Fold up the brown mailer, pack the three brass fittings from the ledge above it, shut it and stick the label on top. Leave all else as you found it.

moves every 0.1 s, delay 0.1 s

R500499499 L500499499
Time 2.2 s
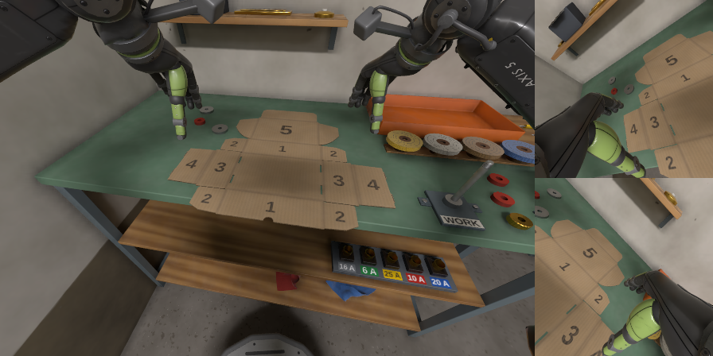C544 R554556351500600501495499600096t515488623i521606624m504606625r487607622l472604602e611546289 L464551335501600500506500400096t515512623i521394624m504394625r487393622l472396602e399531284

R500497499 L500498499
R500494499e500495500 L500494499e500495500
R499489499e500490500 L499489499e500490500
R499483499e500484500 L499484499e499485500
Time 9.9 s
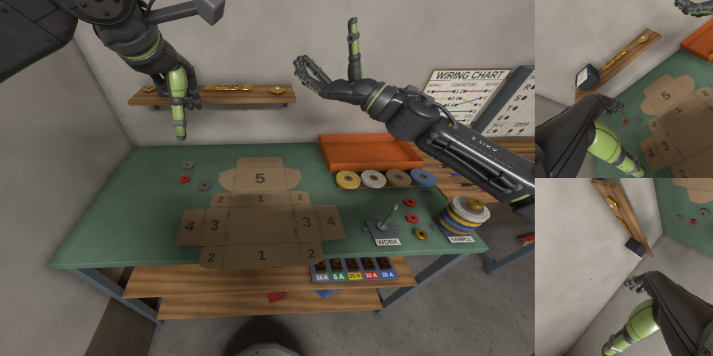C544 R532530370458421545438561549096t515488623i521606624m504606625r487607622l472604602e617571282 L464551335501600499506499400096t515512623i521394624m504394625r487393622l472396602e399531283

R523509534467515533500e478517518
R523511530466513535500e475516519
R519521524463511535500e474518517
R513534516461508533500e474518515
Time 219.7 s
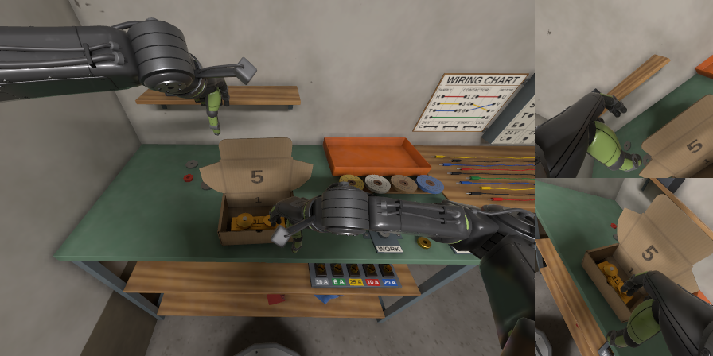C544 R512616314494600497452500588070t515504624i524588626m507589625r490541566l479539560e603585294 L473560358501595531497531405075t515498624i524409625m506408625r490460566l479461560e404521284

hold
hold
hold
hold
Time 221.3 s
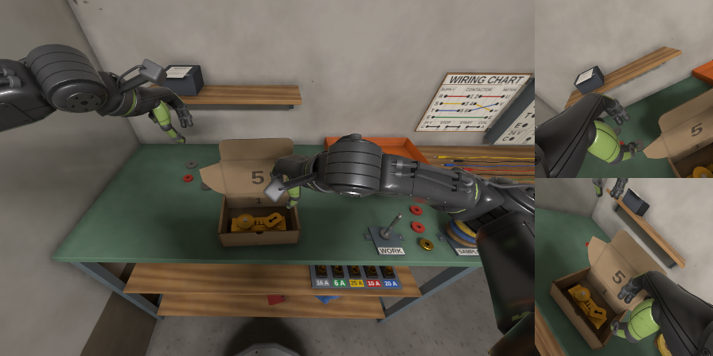C544 R511591326490599514461484590037t515520625i524571626m507572625r490541566l479539560e599574298 L450568352527594521503521402037t515480624i524428625m506428625r490460566l479461560e383535266

R499467515506503502500t500504499i500498499m500497499 L468510493496500490500t500497500i499502500m500502500r499500500l500499500
R499468516507504502500t500499500i500501500m500500501 L469511493496500490500t500501500i500499500m500500501l500500501
R498469517507504501500e494482506 L472513494496500490500m500498501r500500501
R497472521507503501500e491485506 L478519497497500492500
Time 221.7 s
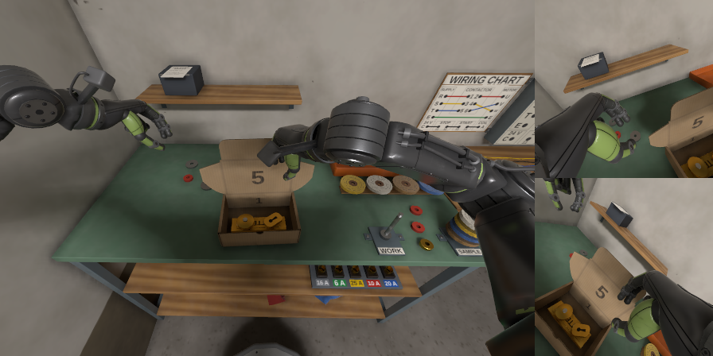C544 R510577333489597524466474590032t515523624i524570625m507571625r490541566l479539559e596568301 L437573349542590515506514401031t515476624i523430625m506430625r490460566l479461560e375544256

R496477525507503502500e492491505 L485524501498500494500
R494484530507504502500 L495529504498500496500
R493490532506504502500 L504528506499500498500
R492495533506503502500 L509529507
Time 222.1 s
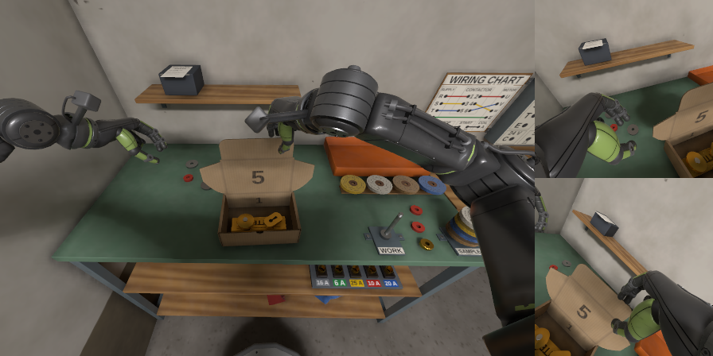C544 R507568346489594533471465589033t515522624i524570625m507571626r490541566l479539560e592562304 L432584350549586512506510401034t515477624i524429625m506429626r490460566l479461560e373549253

R492498533506503501500 L510529507e504503512
R491504530505502501500 L511529506e505502513
R490509527505502501500 L510527506e506502514
R492512518 L508522504e505505512
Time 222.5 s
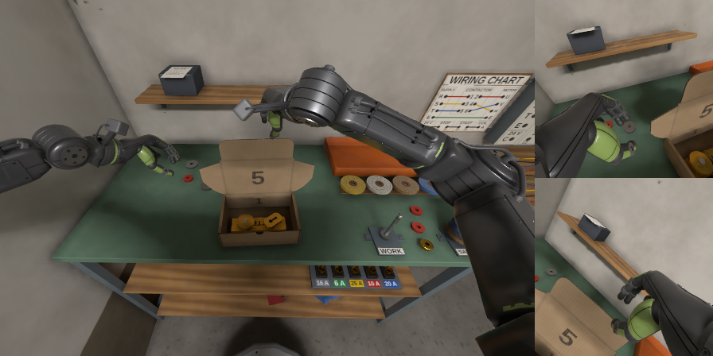C544 R503569360488591540475458587033t515522624i524570625m507571626r490541566l479539560e586563306 L435598354549586512506510401034t515477624i524429625m506429626r490460566l479461560e375551257

R495510508 L506513503
R498505501
R500502499 L502500499
hold
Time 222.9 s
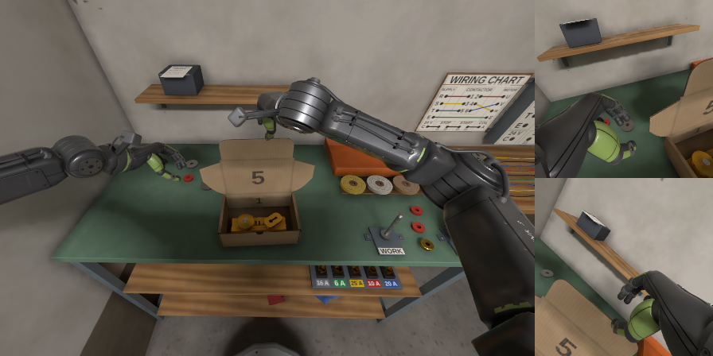C545 R500573364489590542476456587033t515522624i524570625m507571626r490541566l479539560e583566306 L437603355549586512507510401034t515477624i524429625m506429626r490460566l479461560e376553260

L501499499500501500500
L501499499
hold
hold
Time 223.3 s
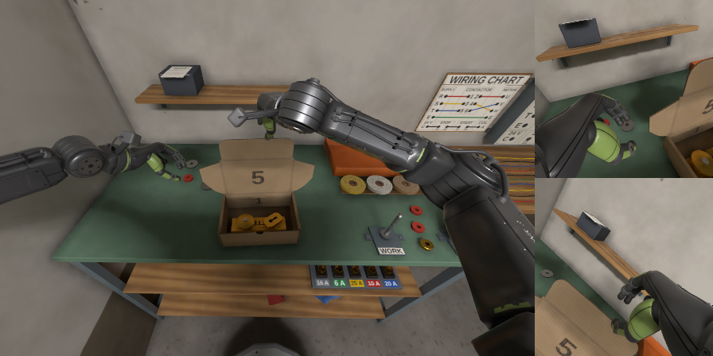C544 R500573364489590542476456587033t515522624i524570625m507571626r490541566l479539560e583566307 L437603355549586512506510401034t515477624i524429625m506429626r490460566l479461560e376553260

R502499498
L502498499
L503498499
hold
hold
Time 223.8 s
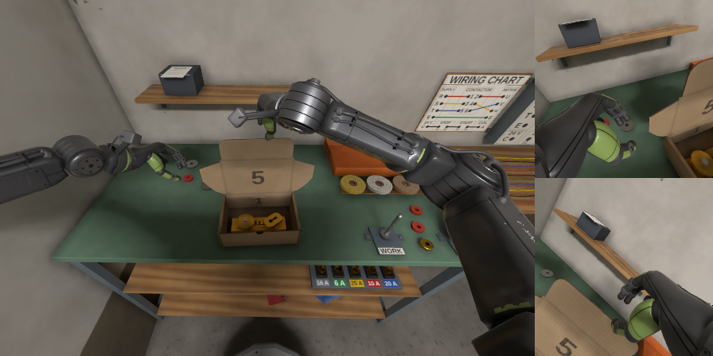C544 R500573364489590542476456587033t515522624i524570625m507571626r490541566l479539560e583567307 L437603355549586512506510401034t515477624i524429625m506429626r490460566l479461560e376553261

hold
R503509498t500504500i500495500m500494499
R504520496
R503523497t500504500i500495500m500494500
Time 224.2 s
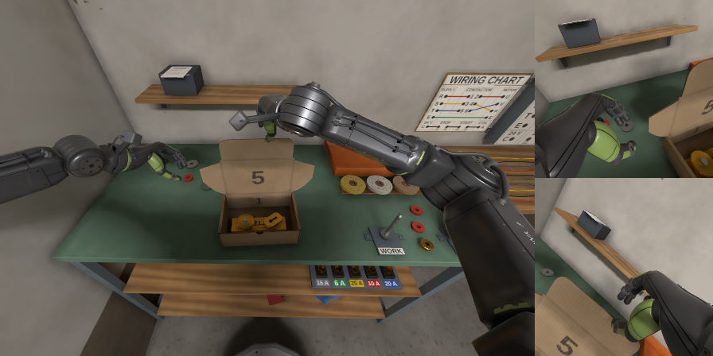C544 R501576364489590542476456587029t515524624i524568625m507568625r490541566l479539560e584567306 L437603355549586512506510401034t515477624i524429625m506429626r490460566l479461560e376553261

R502520498t500504500i500495500m500495500
R501517498501500501500i500495500m500495500
R501513497502500501500t500504500i500495500m500495500
R501507498t500504500i500495500m500495500e504504498
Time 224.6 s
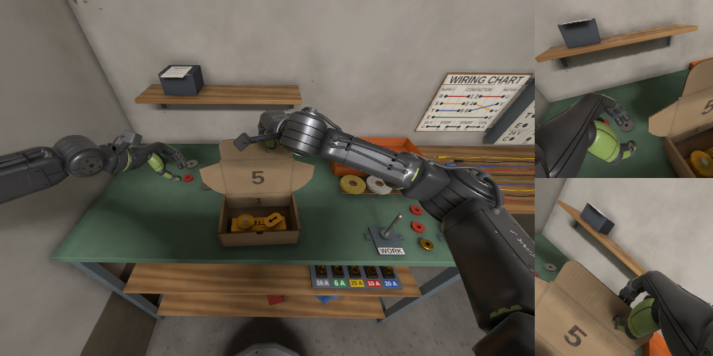C544 R501585363488589543476455586017t515529624i524561625m507561625r490541566l479539560e586575304 L437603355549586512506510401034t515477624i524429625m506429626r490460566l479461560e376553260

R501502499t500504500i500495500m500495500e501498500
R502500499501500500500t500504500i500495500m500495500
Rt499504500i500495500m500495500
R501500499501500501500t499504500i500494500m500495500
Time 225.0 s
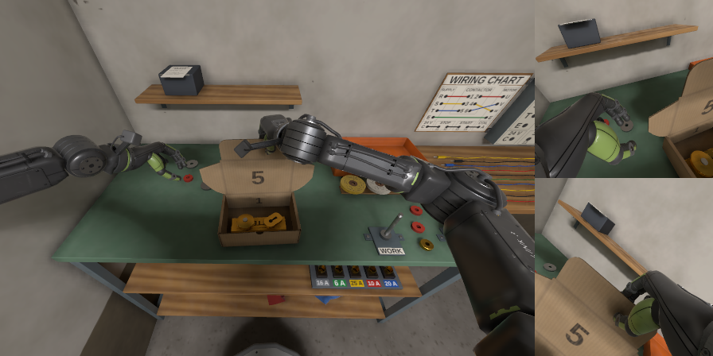C544 R501586363488589544476454585008t516533624i524556626m507555625r490541566l479539560e586574304 L437603355549586512506510401034t515477624i524429625m506429626r490460566l479461560e376553261

R501499499t500502499i500498499m500499499
Rt501510497i499495498m499497498r500500499l500500498
Rt502518493i498492496m499494496r500500497l500500497
Rt502519493i498492496m499493496
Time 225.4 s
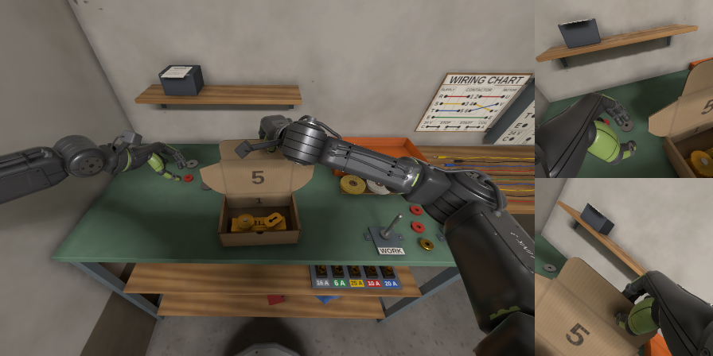C544 R501586363487589545476454585003t515535624i524554625m506551624r490541565l479539559e587575304 L437603355549586512506510401034t515477624i524429625m506429626r490460566l479461560e376553261

Rt502519493i498491496m500494497r500500497l501500497
Rr500500497
Rt501517494l501501498
Rr500500497l500500498
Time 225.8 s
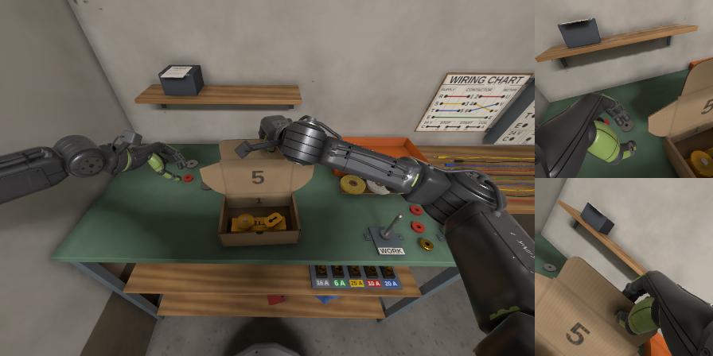C544 R501586363487589544476454585000t516537623i524553625m507550623r490540561l480539555e587575304 L437603355549586512506510401034t515477624i524429625m506429626r490460566l479461560e376553261

hold
Rr500501497l500500498
R502497499
hold
Rr499501498l500501499
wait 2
R502500492506500501500r500501499l500501499
